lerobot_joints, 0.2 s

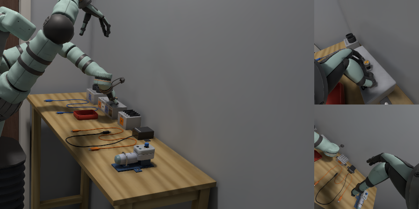R joints 163 61 -90 86 -110 119 -162, 457 -101 428, 0 0 -100, 100 0 0, 81, tips 13 -10 103, 18 89 104, 3 90 105. L joints 129 37 -122 80 -125 91 -44, 684 157 61, 50 -6 -86, -10 -99 1, 21, tips 14 -15 91, 14 -62 91, 5 -36 57. Torso joints 141. Base. Camera -113 -1581 614, 49 83 -27, 87 -49 9
{"right_j1.pos": 162.7, "right_j2.pos": 60.9, "right_j3.pos": -90.2, "right_j4.pos": 85.8, "right_j5.pos": -110.0, "right_j6.pos": 119.2, "right_j7.pos": -161.7, "right_grip.pos": 100, "right_thumb_x.pos": 12.6, "right_thumb_y.pos": -10.3, "right_thumb_z.pos": 103.3, "right_index_x.pos": 17.8, "right_index_y.pos": 89.0, "right_index_z.pos": 104.3, "right_middle_x.pos": 3.4, "right_middle_y.pos": 89.6, "right_middle_z.pos": 105.3, "left_j1.pos": 129.2, "left_j2.pos": 36.8, "left_j3.pos": -121.7, "left_j4.pos": 80.3, "left_j5.pos": -125.2, "left_j6.pos": 91.2, "left_j7.pos": -43.8, "left_grip.pos": 26, "left_thumb_x.pos": 14.0, "left_thumb_y.pos": -15.4, "left_thumb_z.pos": 91.3, "left_index_x.pos": 13.7, "left_index_y.pos": -62.1, "left_index_z.pos": 91.4, "left_middle_x.pos": 5.2, "left_middle_y.pos": -36.5, "left_middle_z.pos": 56.7, "t1.pos": 141.0, "forward.pos": 0.0, "left.pos": 0.0, "turn_left.pos": 0.0}

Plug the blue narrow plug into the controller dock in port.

{"right_j1.pos": 162.7, "right_j2.pos": 60.9, "right_j3.pos": -90.2, "right_j4.pos": 85.8, "right_j5.pos": -110.0, "right_j6.pos": 119.2, "right_j7.pos": -161.7, "right_grip.pos": 100, "right_thumb_x.pos": 12.6, "right_thumb_y.pos": -10.3, "right_thumb_z.pos": 103.3, "right_index_x.pos": 17.8, "right_index_y.pos": 89.0, "right_index_z.pos": 104.3, "right_middle_x.pos": 3.4, "right_middle_y.pos": 89.6, "right_middle_z.pos": 105.3, "left_j1.pos": 130.7, "left_j2.pos": 37.4, "left_j3.pos": -121.7, "left_j4.pos": 80.3, "left_j5.pos": -124.4, "left_j6.pos": 91.9, "left_j7.pos": -45.4, "left_grip.pos": 27, "left_thumb_x.pos": 13.7, "left_thumb_y.pos": -15.4, "left_thumb_z.pos": 90.1, "left_index_x.pos": 13.3, "left_index_y.pos": -63.9, "left_index_z.pos": 91.3, "left_middle_x.pos": 5.2, "left_middle_y.pos": -36.5, "left_middle_z.pos": 61.7, "t1.pos": 141.1, "forward.pos": -0.1, "left.pos": 0.0, "turn_left.pos": 0.0}
